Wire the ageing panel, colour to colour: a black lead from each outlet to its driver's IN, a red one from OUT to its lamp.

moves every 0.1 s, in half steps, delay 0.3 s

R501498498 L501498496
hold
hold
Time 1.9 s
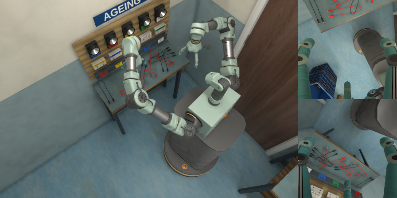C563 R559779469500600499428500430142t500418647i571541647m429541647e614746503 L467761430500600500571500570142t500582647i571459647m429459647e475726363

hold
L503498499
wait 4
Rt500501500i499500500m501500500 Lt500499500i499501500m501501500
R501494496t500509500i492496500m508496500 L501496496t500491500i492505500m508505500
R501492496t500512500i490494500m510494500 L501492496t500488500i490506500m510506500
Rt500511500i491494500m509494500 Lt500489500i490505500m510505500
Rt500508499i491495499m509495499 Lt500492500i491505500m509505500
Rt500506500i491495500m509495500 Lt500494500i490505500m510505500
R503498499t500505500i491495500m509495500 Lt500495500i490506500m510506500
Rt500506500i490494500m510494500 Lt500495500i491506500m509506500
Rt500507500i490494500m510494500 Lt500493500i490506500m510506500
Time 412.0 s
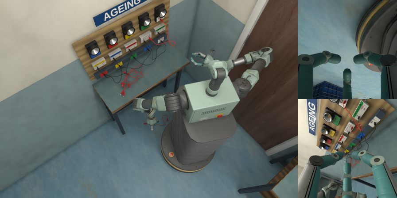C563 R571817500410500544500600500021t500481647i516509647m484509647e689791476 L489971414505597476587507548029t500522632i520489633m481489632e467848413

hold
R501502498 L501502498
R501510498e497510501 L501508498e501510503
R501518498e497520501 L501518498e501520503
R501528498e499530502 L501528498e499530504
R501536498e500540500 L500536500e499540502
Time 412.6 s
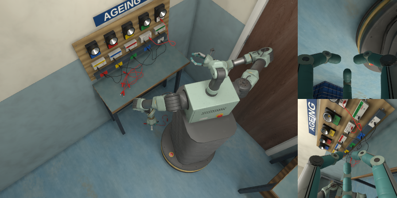C563 R571817500410500544500600500021t500481647i516509647m484509647e688792477 L489972414505597476587507548029t500522632i520489633m481489632e467848413

R501544498e500548500 L500544500e501548503
R501552498e497554501 L500554500e506554502
R501560498e497560501 L501562498e510562501
R499560497e497560501 L501560498e508560500
R499556497e497558501 L501556498e506558500
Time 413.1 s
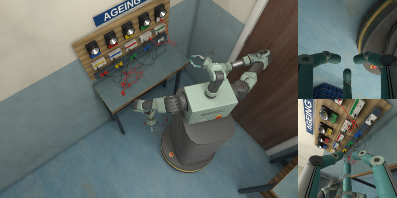C563 R571826500410500544500600500021t500481647i516509647m484509647e688800477 L489980414505597476587507548029t500522632i520489633m481489632e467857413

R499546497e499552502 L500546500e499550502
R501546496e500550500 L500546500e499550502
R501546496e500550500 L500546500e499550502
R501550498e500552500 L501550498e502552501
R501548498e499550502 L501550498e502552501
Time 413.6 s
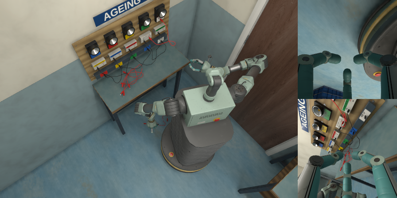C563 R570839500410500544500600500021t500481647i516509647m484509647e688812477 L489993414505597476587507548029t500522632i520489633m481489632e468869413

R501550498e497552501 L503552499e502554501
R501548498e499550502 L500548500e499552502
R499552497e497554501 L500550500e502554501
R499550497e497552501 L500548500e502552501
R501550498e499552502 L501550498e502552501
